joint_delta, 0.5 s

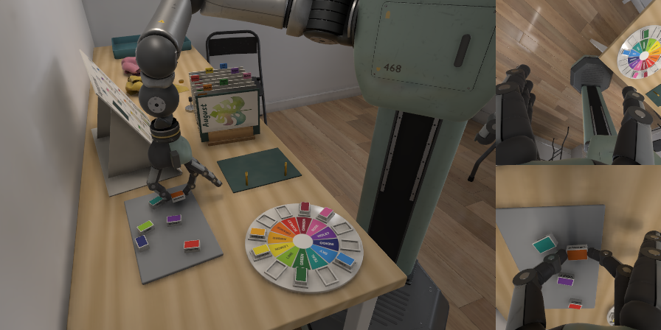R joints 117 63 -128 105 -73 7 -22, 486 -404 37, 1 0 -100, -87 48 0, 27, tips 0 -25 145, 23 93 137, 0 20 146, -23 95 135. L joints 155 33 -127 113 -75 49 -111, 443 198 319, 0 0 -100, 0 -100 0, 126, tips 0 76 145, 23 -74 147, 0 -74 147, -23 -74 147. Torso joints 646. Base. Camera 886 87 515, -68 -48 -56, -56 83 -3

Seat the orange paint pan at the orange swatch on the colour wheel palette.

R505481552566462508762485t500507498i500493505m500490497r500490506 B500500500
